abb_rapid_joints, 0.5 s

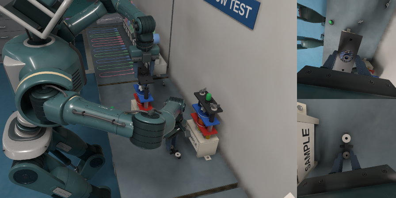R joints 91 40 -113 96 -92 68 -60, 470 -192 18, 0 0 -100, -89 -45 0, 23. L joints 119 13 -99 95 -63 89 -11, 398 1 263, 0 5 -100, 100 0 0, 55. Torso joints 324. Base. Camera 159 -887 790, 23 78 -58, 96 -27 3
T_ROB_R: MoveAbsJ [91.3,39.7,-112.7,96.2,-91.5,68.3,-60.4], vmax, fine, tool0;
T_ROB_R: g_MoveTo 22.6;
T_ROB_L: MoveAbsJ [118.6,13.1,-99.2,94.9,-63.1,88.8,-11.4], vmax, fine, tool0;
T_ROB_L: g_MoveTo 54.9;
Set_torso [324.4];
Set_base [0.0,0.0,0.0];

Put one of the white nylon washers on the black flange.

T_ROB_R: g_MoveTo 12.5;
T_ROB_L: MoveAbsJ [117.6,13.2,-99.9,95.7,-64.2,87.7,-11.1], vmax, fine, tool0;
T_ROB_L: g_MoveTo 45.2;
Set_base [-0.1,0.0,0.0];
